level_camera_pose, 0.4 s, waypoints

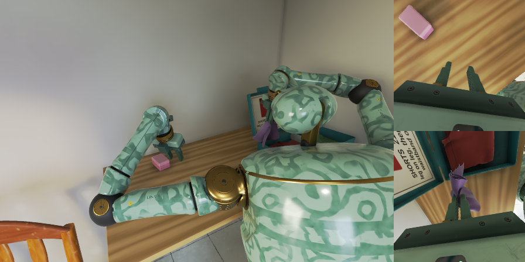R 309 341 833, -10 98 18, 41 20 -89, 7. L -115 391 656, 15 93 35, 92 0 -40, 38. Base. Camera 544, -3 40 92, 100 8 0
R577585458490598518541520411007 L471598414515593535592500460038 B500500500

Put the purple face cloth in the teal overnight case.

R614585472491597521542523412006
